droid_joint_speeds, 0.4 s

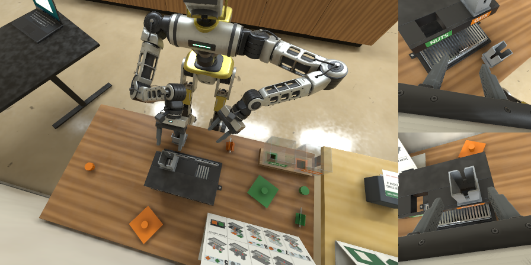R joints 58 7 -49 106 15 -108 52, 529 -23 262, 71 1 -70, 1 -100 0, 78. L joints 109 68 -112 132 -108 40 -151, 427 142 231, 50 -50 -70, -70 -71 0, 56. Torso joints 368. Base. Camera 719 152 933, -37 -10 -92, -26 97 -1

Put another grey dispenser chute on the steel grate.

[-0.06, 0.24, 0.12, 0.23, 0.24, 0.13, -0.25, 0.29, -0.05, -0.01, 0.03, -0.07, 0.27, -0.12, 0.00, 0.50, 0.000, 0.000, 0.000, 0.000]
